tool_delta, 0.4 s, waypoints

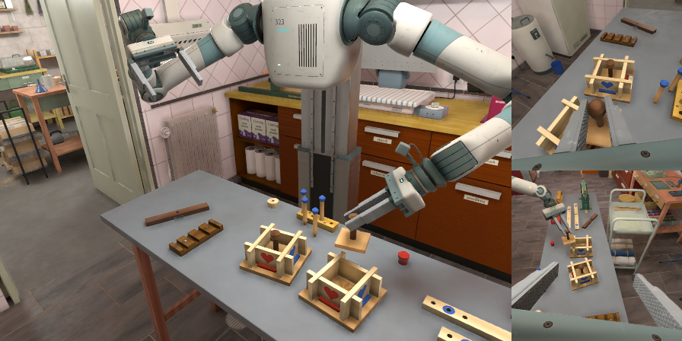R -229 189 953, 51 62 -60, -81 11 -58, 128. L 202 492 715, -78 62 13, 16 0 99, 26. Base. Camera 1491, -3 43 90, 100 7 0

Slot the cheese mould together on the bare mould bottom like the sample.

R500500500500500500500 L501444524475500520474 B500500500
